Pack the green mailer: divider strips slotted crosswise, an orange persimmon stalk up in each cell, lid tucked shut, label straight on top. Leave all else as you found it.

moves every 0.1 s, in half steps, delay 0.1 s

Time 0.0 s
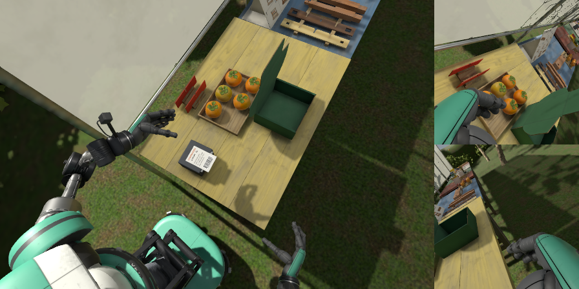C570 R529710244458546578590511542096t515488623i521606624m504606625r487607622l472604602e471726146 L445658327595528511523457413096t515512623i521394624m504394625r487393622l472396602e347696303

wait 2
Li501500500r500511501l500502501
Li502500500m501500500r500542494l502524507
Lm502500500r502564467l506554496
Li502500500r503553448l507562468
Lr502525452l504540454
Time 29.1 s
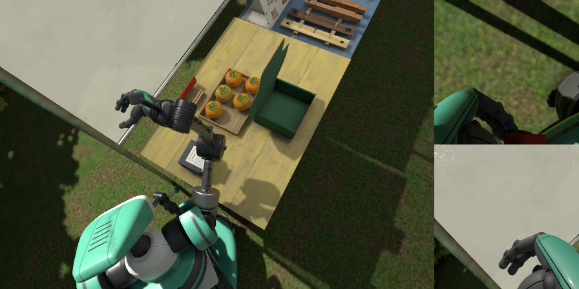C570 R417633322416549476477507597040t515519624i524574625m506574625r490540566l479539560e472692319 L397884266546541421521409465007t515466624i524443625m506446625r490460566l479461559e352794229

Li500505500
Lt500497499i499501500m500502499
Lt501490497i499503498m500505497r500500498l500500499
Lt502484494i498505497m499508495r500500497l500500497
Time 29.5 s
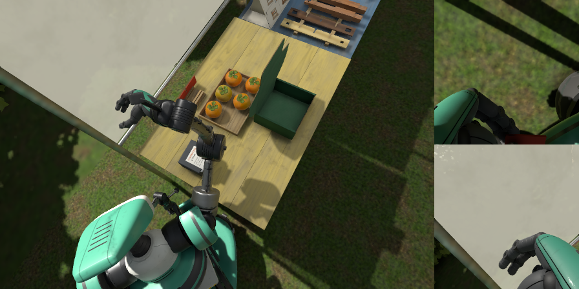C570 R417633322416549476477507597040t515519624i524574625m506574625r490540566l479539560e472692319 L397884266546541421521409465002t515464625i524447626m506448626r490460566l479461559e352794229

Lt502483494i499506497m499508495l501500497
Li498507498m499509496r500500497
Lr500500497l501499497
hold
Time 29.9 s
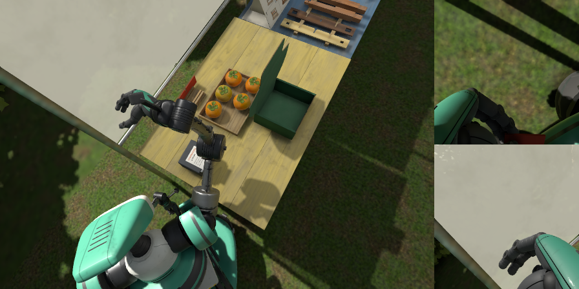C570 R417633322416549476477507597040t515519624i524574625m506574625r490540566l479539560e472692319 L397884266546541421521409465000t515462624i523448625m506448625r490460563l479461556e352794229

Li499506497m499509495r500500497
L500498500r500499497l500500498
L498490501
L499480502
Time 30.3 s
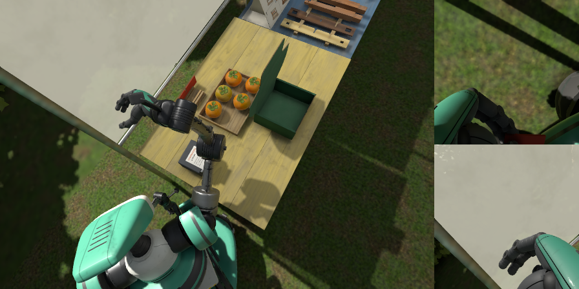C570 R417633322416549476477507597040t515519624i524574625m506574625r490540566l479539560e472692319 L397884266546541421521409465000t515462624i523448625m506449625r490460560l479460554e352794229

L499476504r500499498l500499498
L497476505
L497472505
L497466505t501484494r500499499l500499499
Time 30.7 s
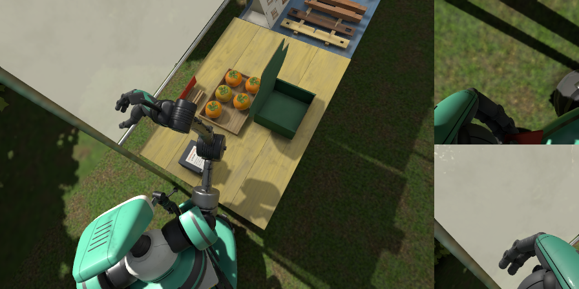C570 R417633322416549476477507597040t515519624i524574625m506574625r490540566l479539560e472692319 L396879267546541422521409464000t515462624i523448625m506450625r490459557l479459552e350794227

L497462505
L497462505
L495464505m500507497r499499499
L498466507
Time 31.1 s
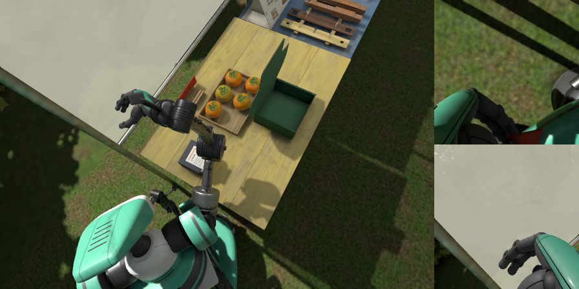C570 R417633322416549476477507597040t515519624i524574625m506574625r490540566l479539560e472692319 L396871268546542422521409464000t515462624i523448625m506450625r490458556l478458551e345794225

L499478504
hold
hold
hold
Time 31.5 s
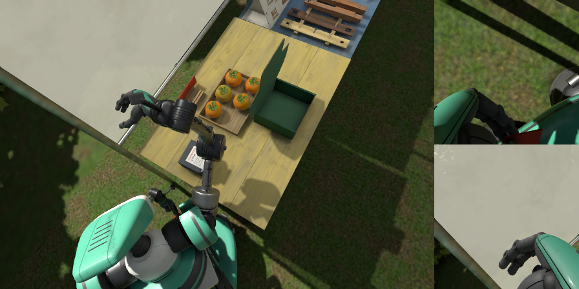C570 R417633322416549476477507597040t515519624i524574625m506574625r490540566l479539560e472692319 L395867269546541422521409464000t515462624i523448625m507450625r490457556l478458551e344793225

L477488514
L452476531
L438470539
L438466539
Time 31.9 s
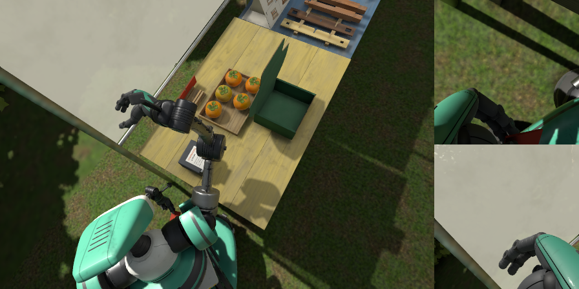C570 R417633322416549476477507597040t515519624i524574625m506574625r490540566l479539560e472692319 L387864274546541421521409465000t515462624i523448625m507450625r490457556l478458551e341791227

L437460535501498502500t500484494i499505498e465478515
L437450529502496501500
L440438516502492501500
L445428504505490503500
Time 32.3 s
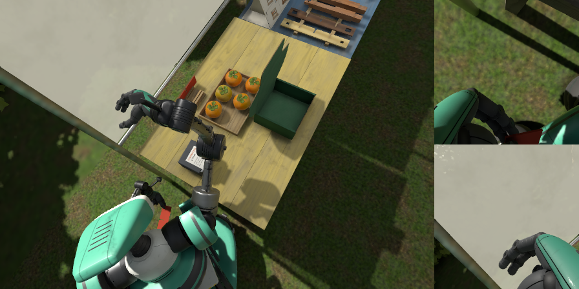C570 R417633322416549476477507597040t515519624i524574625m506574625r490540566l479539560e472692319 L376855280548543423523410464000t515462624i523448625m507450625r490457556l478458551e335788229

L450422497505490503500
L453420494505488503500
L453418494503488503500
L454420491503488503500
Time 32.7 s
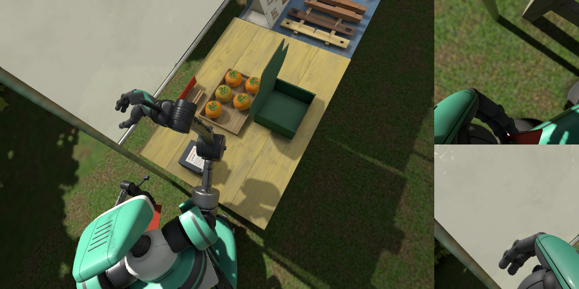C570 R417633322416549476477507597040t515519624i524574625m506574625r490540566l479539560e472692319 L366839279553547429528412462000t515462624i523448625m507450625r490457556l478458551e325785222

L461430494503490503500e455472479
L469446494502492501500e457466486
L482468496e473476493
L496490499500498500500
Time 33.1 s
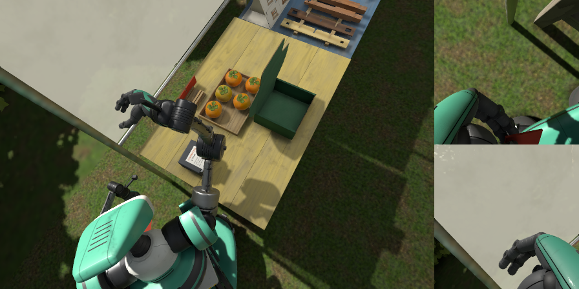C570 R417633322416549476477507597040t515519624i524574625m506574625r490540566l479539560e472692319 L358826278556550434533413462000t515462624i523448625m507450625r490457556l478458551e316780218

L500500500
hold
hold
R500500500 L500496500
L500492500
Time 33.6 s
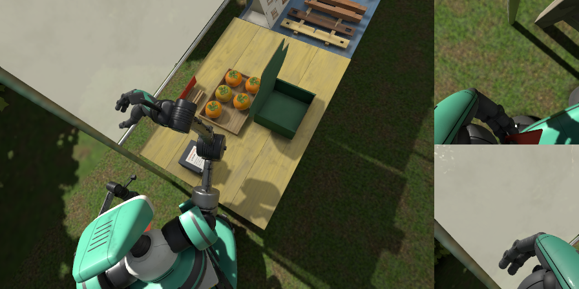C570 R417633322416549476477507597040t515519624i524574625m506574625r490540566l479539560e472692319 L358826278557550434533413462000t515462624i523448625m507450625r490457556l478458551e315779217

Re511500501 L500488500t499484494i499504499m499508496e508490498
R500500500e515500502 L500484500e514484496
R501500498e515500502 L500478500e515476496
Re516502504 L502476499e514474496
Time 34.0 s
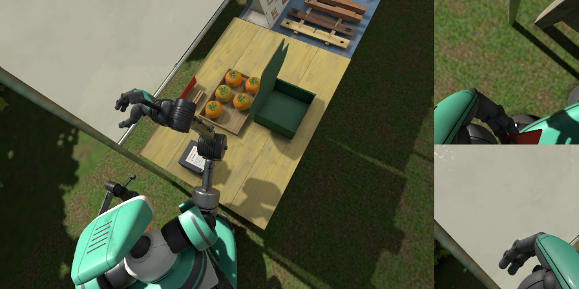C570 R417633322416549476477507597040t515519624i524574625m506574625r490540566l479539560e474692319 L357823278557550435533413462000t515462624i523448625m507450625r490457556l478458551e316777217

Re519500501 L500474500502500499500e514468496
Re520498499 L500470500e513462495
Re524498498 L500466500e515458496
R500502500e526498495 L502464499e518454497
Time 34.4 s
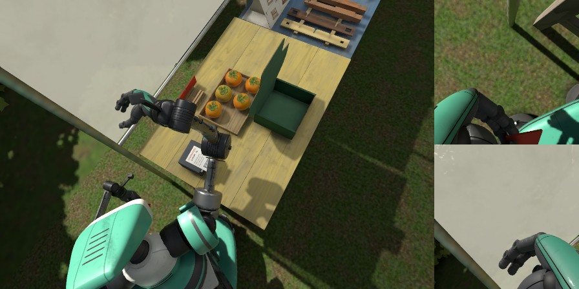C570 R417634322416549476477507597040t515519624i524574625m506574625r490540566l479539560e478692319 L358818279557550435533414461000t515462624i523448625m507450625r490457556l478458551e319770216

Re529498492 L499462498e518450497
Re532496489 L499460498501500502500e518446497
Re534494487 L500458500e520444497
Re535494485 L500456500e520444499
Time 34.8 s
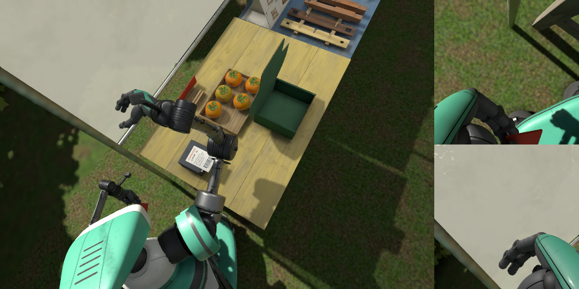C570 R417634322416549476477507597040t515519624i524574625m506574625r490540566l479539560e484691318 L358809278557551435533414461000t515462624i523448625m507450625r490457556l478458551e323760216

Re535492483 L499456498e518444497
Re534492481 L502454499e518446497
Re534490479 L500454500e518446499
Re533488477 L499454498e518446499
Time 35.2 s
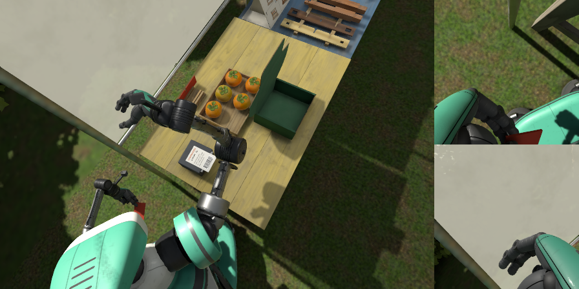C570 R417634322416549476477507597040t515519624i524574625m506574625r490540566l479539560e491690314 L358800279556551435533414461000t515462624i523448625m507450625r490457556l478458551e326748215

R502500499e535488474 L499454498e518446499
Re534486472 L500454500e518446499
Re532484473 L502456499e519446501
R500498500e532484471 L502458499e519446501
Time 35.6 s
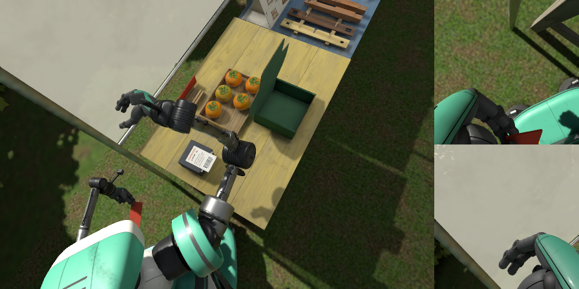C570 R417634322416549476476507597040t515519624i524574625m506574625r490540566l479539560e500686307 L358789279556551435533414461000t515462624i523448625m507450625r490457556l478458551e331734215

Re532482471 L499460498e519446501
Re529482470 L499462498e519448501
Re527482470 L499464498e519448501
Re524482473 L500466500500500500500e519450503
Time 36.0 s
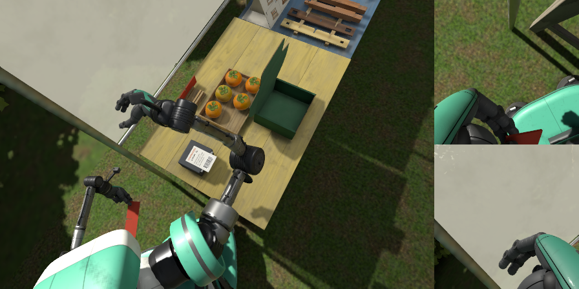C570 R417634322416549476476507597040t515519624i524574625m506574625r490540566l479539560e504684302 L358781278556551435533414461000t515462624i523448625m507450625r490457556l478458551e334726215

Re521484476 L500468500e518458504
R502498499e516486481 L499472498e513468503
Re511488485 L499476498e511474501
Re509490487 L500480500e511478501
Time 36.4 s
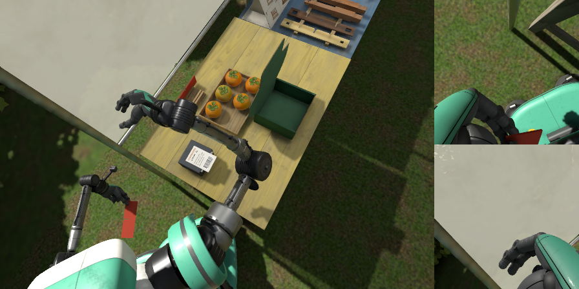C570 R417634322416549476476507597040t515519624i524574625m506574625r490540566l479539560e509680296 L358774278556551435533414461000t515462624i523448625m507450625r490457556l478458551e338715215

L500482500500500500500e509482502
L500486500e509488502
L502490499e507494502
Le506498500
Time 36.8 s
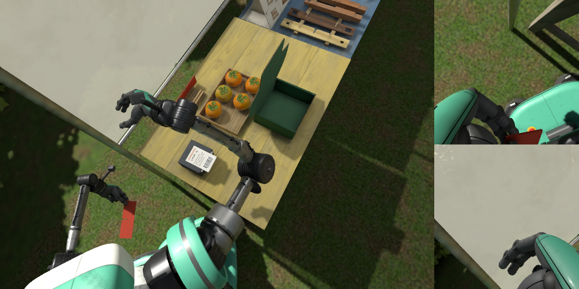C570 R417634322416549476477508597040t515519624i524574625m506574625r490540566l479539560e511679295 L358771278556550435533414462000t515462624i523448625m507450625r490457556l478458551e340712216

hold
hold
R501502502 L500494500499498498500
R506524517491498496500 L502472499508488492500
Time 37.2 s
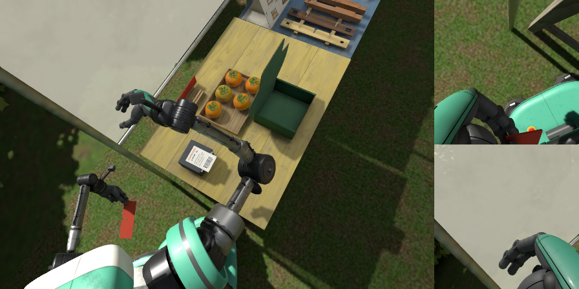C570 R417634322416549476477508597040t515519624i524574625m506574625r490540566l479539560e511679294 L358771278556550435533414462000t515462624i523448625m507450625r490457556l478458551e341712215

R515552533482496494500 L504446499517476485500
R520574546475494492500 L506426498526468481500
R522586552473492491500 L506416498529464478500
R523590556470492489500 L508412498531462475500
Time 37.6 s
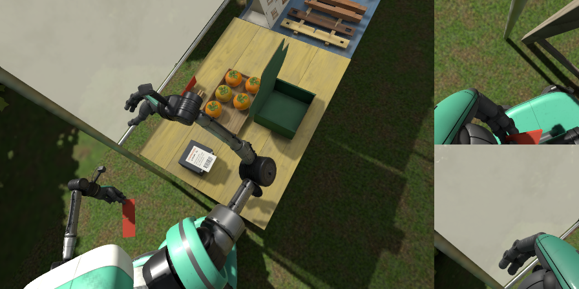C570 R420646329419549466474522594040t515519624i524574625m506574625r490540566l479539560e512684292 L360760279572551453531416455000t515462624i523448625m507450625r490457556l478458551e337717202

R523592558468492490500 L508412498529462476500
R523592556470492489500 L510414497528462474500
R522588554472494489500 L512414499530460473500
R519570542477496492500 L512414499530460473500
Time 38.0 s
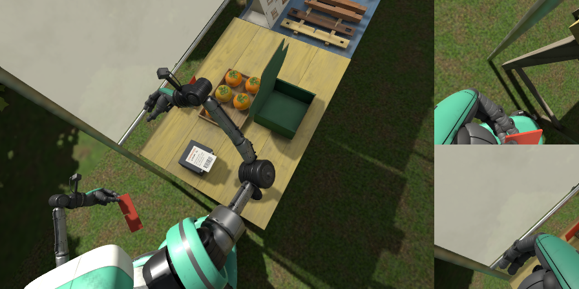C570 R425665341425545451470544585040t515519624i524574625m506574625r490540566l479539560e510687291 L362742279589544486530421446000t515462624i523448625m507450625r490457556l478458551e338722187

R514550531482496494500 L512414497531462475500
R506526517491498496500 L514416496531462475500
R502508506 L516416498532462473500
L516418498530462473500
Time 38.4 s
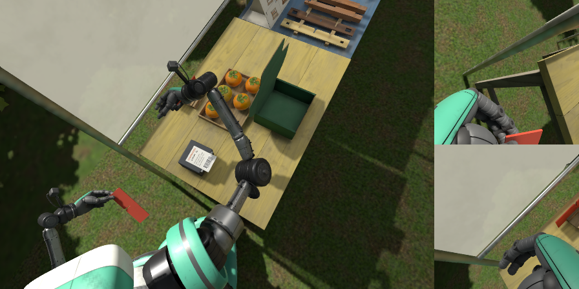C570 R428674346428541444470554579040t515519624i524574625m506574625r490540566l479539560e508688292 L364726280594530516533428439000t515462624i523448625m507450625r490457556l478458551e343726178

L514420498531462475500
L512434499525468479500
L508452500519478485500
L504472501510488491500
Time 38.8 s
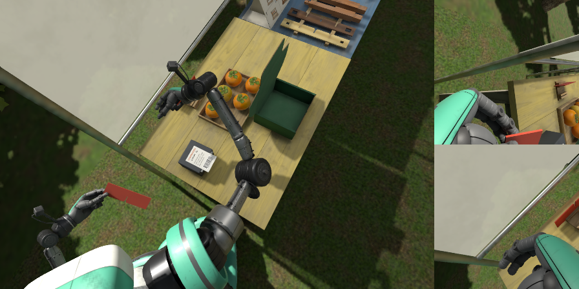C570 R428674346428542445471554579040t515519624i524574625m506574625r490540566l479539560e508688292 L367708281589506546538435434000t515462624i523448625m507450625r490457556l478458551e357730169

hold
hold
hold
B500500499
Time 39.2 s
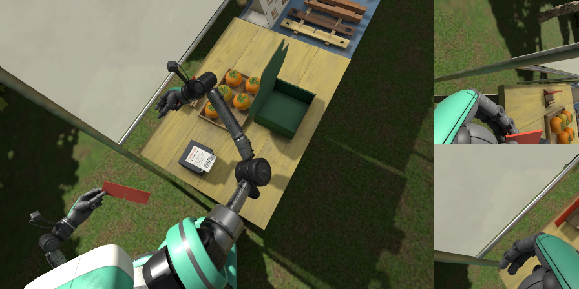C570 R428674346428542445471554579040t515519624i524574625m506574625r490540566l479539560e508688292 L367706281587502549539436434000t515462624i523448625m507450625r490457556l478458551e358731168

B502501491
B505501475
R500500500 B509502458
B511503444
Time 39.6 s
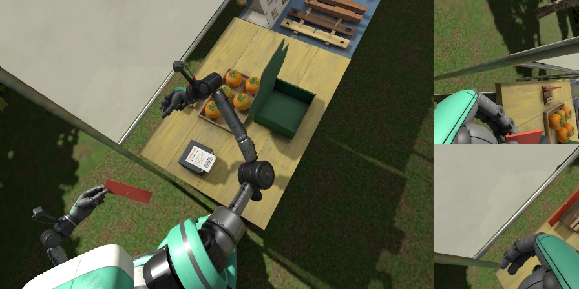C570 R434674347426542448474553581040t515519624i524574625m506574625r490540566l479539560e510688291 L370706284589502545536436432000t515462624i523448625m507450625r490457556l478458551e357731171

B513503435
B514503431
B514503433
B512503439
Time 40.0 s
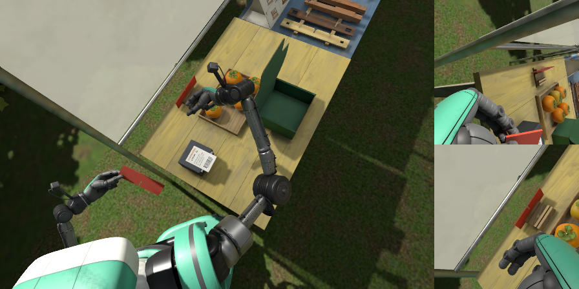C570 R458674348417542463490554584040t515519624i524574625m506574625r490540566l479539560e522688279 L384706299596502527522436426000t515462624i523448625m507450625r490457556l478458551e350731189

B510503451
B507502467
B503501485
hold
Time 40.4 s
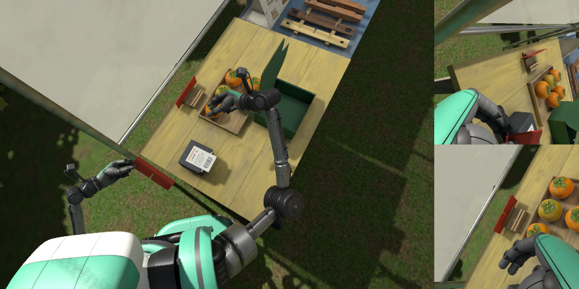C570 R475674346413542474501554584040t515519624i524574625m506574625r490540566l479539560e530688268 L395706307599502515513436424000t515462624i523448625m507450625r490457556l478458551e347731204

hold
hold
hold
hold
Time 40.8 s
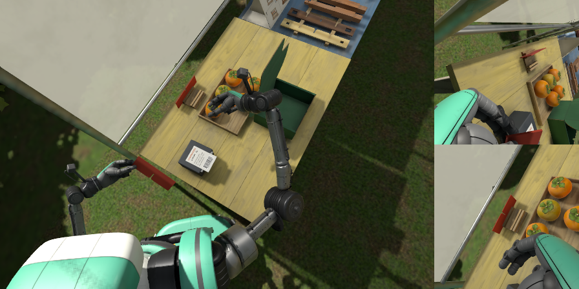C570 R475674346413542474501554584040t515519624i524574625m506574625r490540566l479539560e531688267 L395706306599502515513436424000t515462624i523448625m507450625r490457556l478458551e346731204

R480512493 L513486519504492493500
R461522485 L527472539509482485500
R456524483 L539462554513476480500e530508521
R463520487 L545456561515474478500e517504525
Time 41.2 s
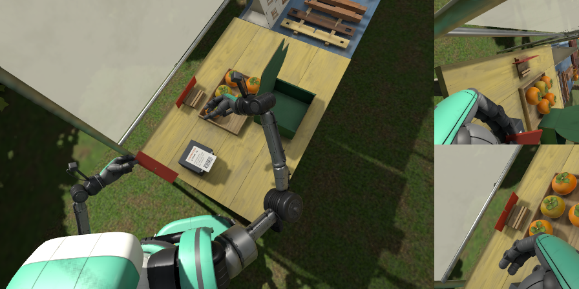C570 R468678343413542474501554584040t515519624i524574625m506574625r490540566l479539560e530691266 L399701314597493525515439422000t515462624i523448625m507450625r490457556l478458551e351732207

R478512493 L546454565516472475500e510500530
L546454566516470473500e513500536
L546456565516470475500e523502541
L545458561514472476500e538502542
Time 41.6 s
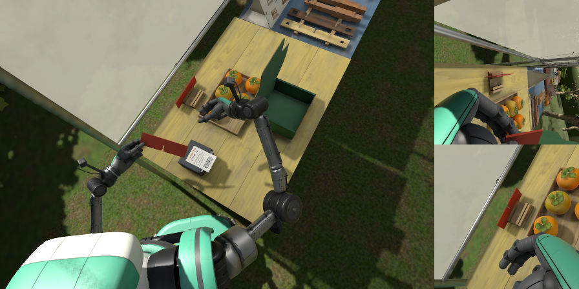C570 R466679343413542474501554584040t515519624i524574625m506574625r490540566l479539560e530692265 L408692326588475539520444419000t515462624i523448625m507450625r490457556l478458551e353732213

L538464550511478480500e543502536
L528472536509484485500e538500527
L513486519504490493500e524500512
hold
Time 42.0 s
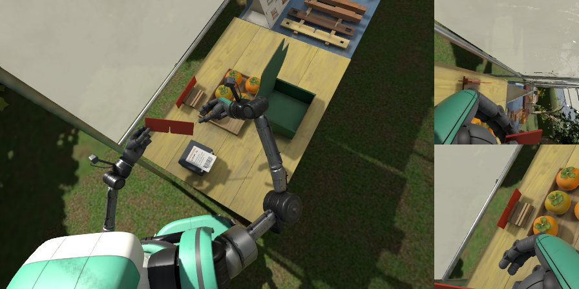C570 R466679343413542474501554584040t515519624i524574625m506574625r490540566l479539560e530692265 L414685336578461549525448418000t515462624i523448625m507450625r490457556l478458551e361732221

Lt499483493
hold
R498502499498500501500t500503500i500497500m500497500
R483508492t500505500i500495500m500495500
R467514486t500505500m500495500
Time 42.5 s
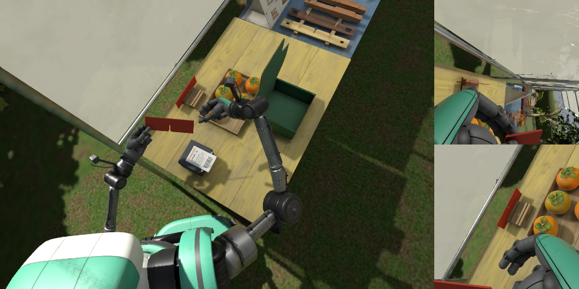C570 R466679343413542474501554584039t515520624i524573625m506574625r490540566l479539560e530692265 L414684336578461549525448419000t515462624i523447625m507450625r490457556l478458551e362732221

R463516485t500504500i500495500m500495500
R467516486498500501500t500504500i500495500m500495500
R472514489t500504500i500495500m500495500
R475512490t500504500i499495500m500495500
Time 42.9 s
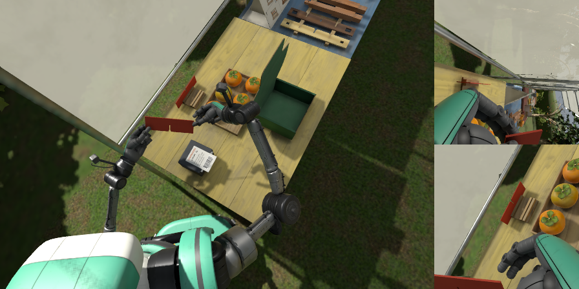C570 R459683340413541473501555584027t515525624i524567625m506568625r490540566l479539560e529694264 L414684336578461549525448419000t515462624i523447625m507450625r490457556l478458551e362732221

R475510492t500504500i499495500m500495500
R478510493t500504500i500495500m500495500
R486506495t500504500i500495500m500495500
Rt500505500i500495500m500495500
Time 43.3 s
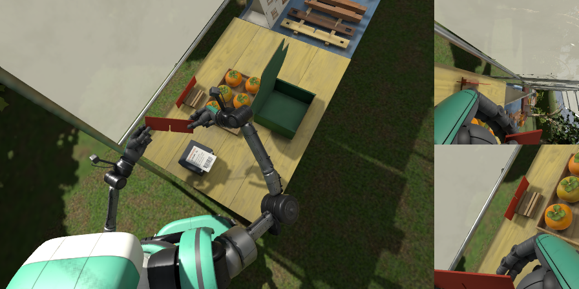C570 R454685338413541473500555583016t515530624i523561625m506561626r490540566l479539560e528696264 L414684336578461549525448419000t515462624i523447625m507450625r490457556l478458551e362732221

Rt500505500i500495500m500495500
Rt500505500i500495500m500494500
Rt500505500i500495500m500494500
Rt500505500i500495500
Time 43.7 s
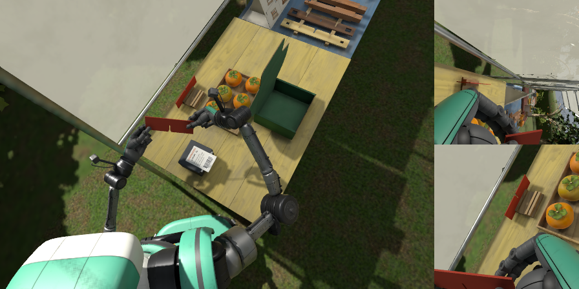C570 R453685338413541473500555583005t515535624i524555626m506555626r490540566l479539560e528696264 L414684336578461549525448419000t515462624i523447625m507450625r490457556l478458551e362732221

Rt500503500m500499500
Rt500506498i499497499m500497498l500500499
Rt501513495i498495497m500494496r500500497l500500497
Rt502518493i498493496m499491495
